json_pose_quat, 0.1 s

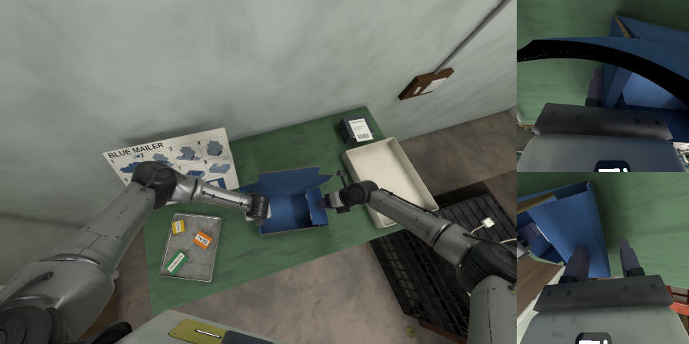R 443 -212 81, -14 40 -91, 31 -85 -42, 49. L 348 46 26, 0 0 -100, 36 -93 0, 9. Base. Head 13 69. Camera 215 12 882, 35 8 -93, 23 -97 0
{"right": {"position": [0.443, -0.212, 0.081], "rotation": [0.213, -0.962, -0.168, 0.037], "gripper": 0.049}, "left": {"position": [0.348, 0.046, 0.026], "rotation": [0.001, -0.984, -0.181, 0.000], "gripper": 0.009}, "base": [0.000, 0.000, 0.000], "head": [0.230, 1.200]}

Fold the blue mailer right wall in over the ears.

{"right": {"position": [0.435, -0.188, 0.080], "rotation": [0.211, -0.962, -0.168, 0.037], "gripper": 0.050}, "left": {"position": [0.346, 0.047, 0.022], "rotation": [0.002, -0.984, -0.181, -0.001], "gripper": 0.007}}
